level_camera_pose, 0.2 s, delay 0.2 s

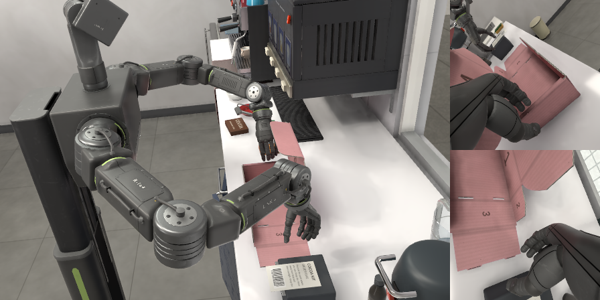R 111 735 791, -26 94 -24, 69 35 64, 44, tips 13 11 105, 18 67 105, 3 67 106, -10 68 102, -23 70 92. L 69 745 1196, 7 100 0, -5 0 100, 28, tips 13 -19 105, 18 -60 105, 3 -60 106, -10 -60 102, -23 -62 92. Base. Camera 1725, -4 51 86, 100 8 0
R528684448474594476569535564044t500500500i500500500m500500500r500500500l500500500 L517686549507600500495500600028t500500500i500500500m500500500r500500500l500500500 B500500500

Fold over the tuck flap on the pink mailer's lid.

R528684448474594476569535564042t543534488i503534492m500529500r499514500l498504499 Li500501500
